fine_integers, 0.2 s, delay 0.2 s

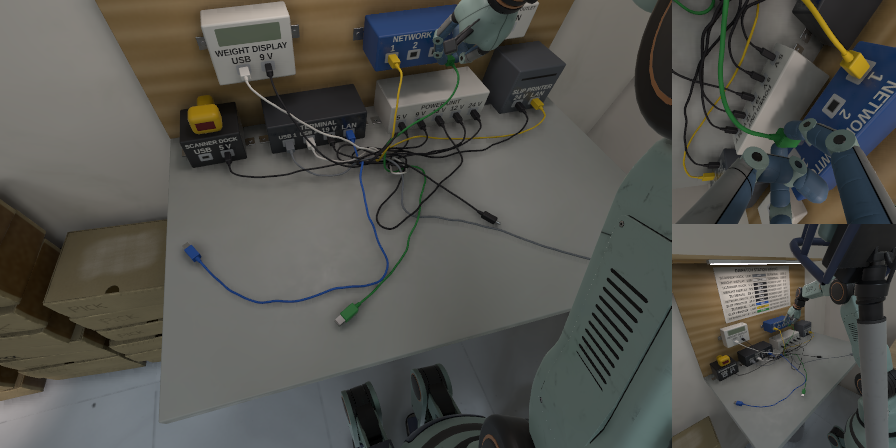R 578 -170 1040, 50 3 -87, 87 0 50, 20, tips 0 28 102, 13 1 145, -13 1 145. Base. Head -15 56. Camera 55 192 1371, 54 -14 -83, -26 -97 0
57833,-17025,104044,19340,19414,5444,2030,0,2809,10170,1311,137,14513,-1310,147,14518,0,0,0,-2594,9762

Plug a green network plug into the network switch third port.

58960,-16588,103351,19319,19442,5482,527,0,2848,10164,-587,-53,13610,758,-82,13430,-11,1,-1,-2593,9762
